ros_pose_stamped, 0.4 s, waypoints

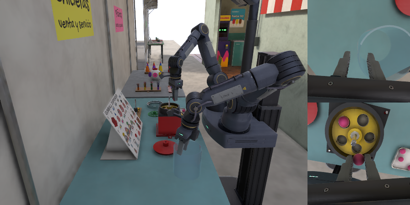R 351 -90 219, 0 0 -100, 28 -96 1, 22. L 369 391 153, 17 -13 -98, -58 -81 1, 33. Base. Camera 484 1148 641, 0 -94 -34, -100 1 -2
right_pose: {position: {x: 0.3514, y: -0.0897, z: 0.2185}, orientation: {x: 0.990, y: 0.139, z: 0.001, w: 0.002}}
right_gripper: {position: 0.0225}
left_pose: {position: {x: 0.3686, y: 0.3908, z: 0.1534}, orientation: {x: 0.947, y: -0.303, z: 0.100, w: 0.035}}
left_gripper: {position: 0.0329}
base: {forward: 0.0000, left: 0.0000, turn_left: 0.000}

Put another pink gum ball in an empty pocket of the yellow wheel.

right_pose: {position: {x: 0.3524, y: -0.0846, z: 0.1739}, orientation: {x: 0.990, y: 0.139, z: -0.001, w: -0.001}}
right_gripper: {position: 0.0181}
left_pose: {position: {x: 0.3686, y: 0.3906, z: 0.1535}, orientation: {x: 0.947, y: -0.303, z: 0.100, w: 0.036}}
base: {forward: 0.0001, left: -0.0001, turn_left: 0.001}
